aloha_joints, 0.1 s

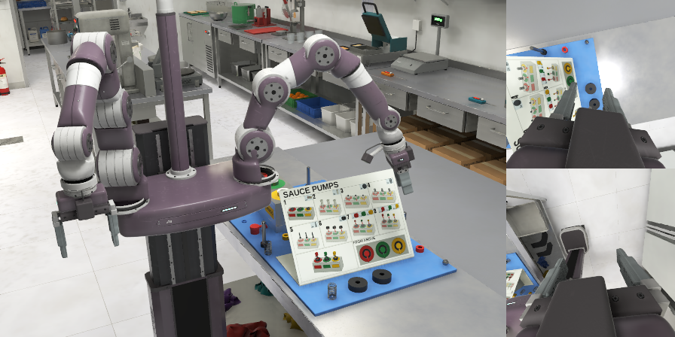R joints 22 6 6 114 0 54 -22, 360 -312 445, 0 0 -100, 0 -100 0, 94. L joints 74 19 27 98 3 20 -7, 186 613 319, 10 27 -96, 94 -35 0, 50. Torso joints 972. Base. Camera 1471 -378 1023, -86 34 -37, 38 92 -4
[1.292, 0.326, 0.473, 1.705, 0.054, 0.343, -0.123, 0.53, 0.391, 0.102, 0.113, 1.982, 0.001, 0.945, -0.392, 1.00, 0.972, 0.000, 0.000, 0.000]

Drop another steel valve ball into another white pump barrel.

[1.298, 0.469, 0.489, 1.596, 0.058, 0.275, -0.121, 0.53, 0.391, 0.103, 0.113, 1.982, 0.000, 0.945, -0.391, 1.00, 0.972, 0.000, 0.000, 0.000]
